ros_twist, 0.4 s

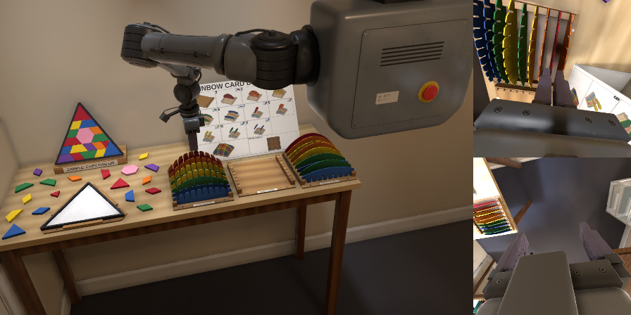R 465 -437 411, 0 0 -100, 0 -100 0, 94. L 473 395 121, 0 0 -100, 100 -2 0, 10. Base. Camera -777 506 840, 83 -18 -53, -23 -97 -4

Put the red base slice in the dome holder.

right_twist: {linear: {x: 0.000, y: 0.000, z: 0.000}, angular: {x: 0.00, y: 0.00, z: 0.00}}
right_gripper: {position: 0.094}
left_twist: {linear: {x: 0.001, y: 0.000, z: -0.075}, angular: {x: 0.00, y: 0.00, z: 0.00}}
left_gripper: {position: 0.010}
cmd_vel: {linear: {x: 0.000, y: 0.000}, angular: {z: 0.000}}
